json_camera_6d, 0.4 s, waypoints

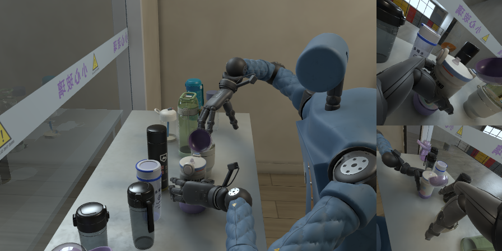R 110 14 1344, 14 98 17, -86 20 -47, 96, tips 17 -13 122, 29 106 123, 6 107 125, -18 107 121. L 12 177 1235, -7 -5 100, 100 -3 7, 96, tips 17 13 122, 29 -106 123, 6 -107 125, -18 -107 121. Camera 727, -1 -92 -39
{"right": {"position": [0.110, 0.014, 1.344], "rotation": [0.496, 0.083, -0.864, -0.858, 0.203, -0.473], "gripper": 0.096, "thumb": [0.017, -0.013, 0.122], "index": [0.029, 0.106, 0.123], "middle": [0.006, 0.107, 0.125], "ring": [-0.018, 0.107, 0.121]}, "left": {"position": [0.012, 0.177, 1.235], "rotation": [-0.031, -0.998, -0.047, 0.997, -0.035, 0.072], "gripper": 0.096, "thumb": [0.017, 0.013, 0.122], "index": [0.029, -0.106, 0.123], "middle": [0.006, -0.107, 0.125], "ring": [-0.018, -0.107, 0.121]}}

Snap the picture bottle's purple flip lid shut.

{"right": {"position": [0.110, 0.013, 1.344], "rotation": [0.495, 0.083, -0.865, -0.858, 0.203, -0.472], "gripper": 0.096, "thumb": [0.017, -0.013, 0.122], "index": [0.029, 0.106, 0.124], "middle": [0.006, 0.107, 0.125], "ring": [-0.018, 0.107, 0.121]}, "left": {"position": [0.012, 0.176, 1.235], "rotation": [-0.031, -0.998, -0.048, 0.997, -0.034, 0.071], "gripper": 0.085, "thumb": [0.017, 0.002, 0.124], "index": [0.028, -0.095, 0.124], "middle": [0.006, -0.096, 0.125], "ring": [-0.017, -0.096, 0.121]}}
